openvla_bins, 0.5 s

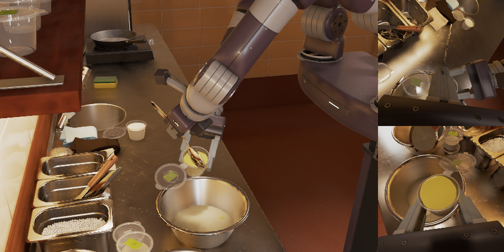R 16 87 1004, -24 91 -33, -97 -21 12, 56. L -31 10 920, -35 39 85, 66 -55 52, 1. Camera 676, 0 -89 -46

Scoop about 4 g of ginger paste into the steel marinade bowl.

128 128 128 128 128 128 132 146 151 83 28 157 188 0
